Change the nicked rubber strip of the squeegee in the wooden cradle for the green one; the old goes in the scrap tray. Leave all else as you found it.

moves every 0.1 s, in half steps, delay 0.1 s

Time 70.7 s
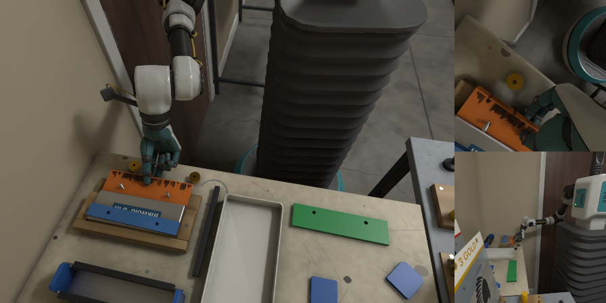C555 R453644331484553417510585552006t516538624i524558625m507558625r490540563l479540556e470592435

R502490502478500506500r500500497l501501498
R504490502476500506500
R504492502476500506500r500501497l500501498
R504492502476500504500
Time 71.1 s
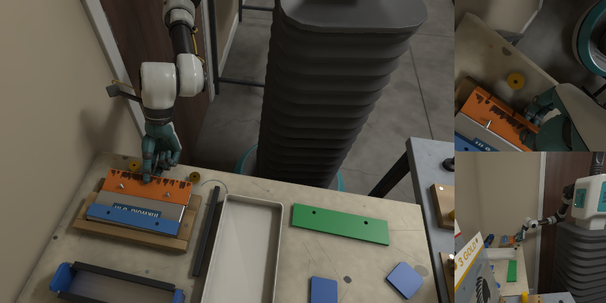C555 R453643331482540410507591540005t516537624i524557624m507557624r490540559l479540554e470590441

R502490502478500504500
R502486502480500504500t502526488m499489495r499501499l500501498
R502476500
R504466500
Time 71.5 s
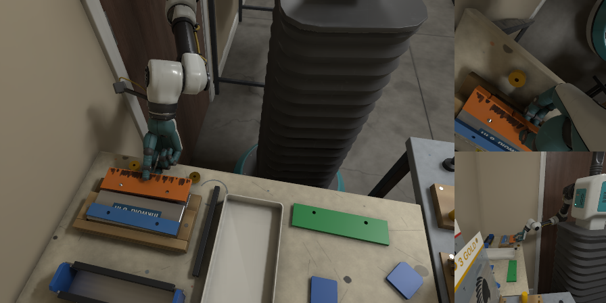C555 R453641332481526405505597525005t516537624i524557624m507556624r490541557l479541552e470588447

R504454498502504500500r500501499
R504448498508512496500
R506450496516528490500
R508456494524544484500
